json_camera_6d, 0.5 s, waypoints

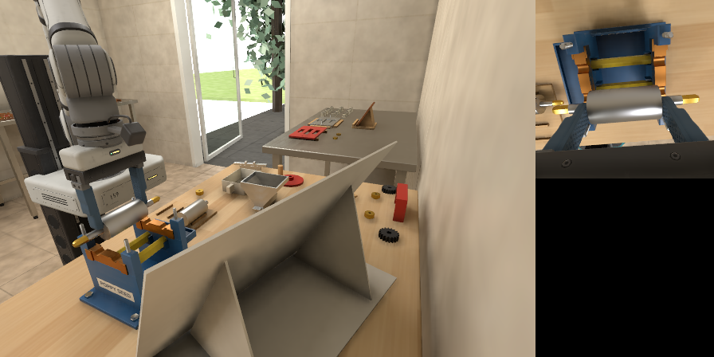R -258 53 490, 2 92 40, -44 36 -82, 80. Base. Camera 1245, -2 -92 -39
{"arm": {"position": [-0.258, 0.053, 0.490], "rotation": [0.898, 0.157, -0.411, -0.440, 0.364, -0.821], "gripper": 0.080}, "base": [0.000, 0.000, 0.000]}

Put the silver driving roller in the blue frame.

{"arm": {"position": [-0.258, 0.055, 0.493], "rotation": [0.898, 0.156, -0.412, -0.440, 0.364, -0.821], "gripper": 0.070}, "base": [0.000, 0.000, 0.000]}
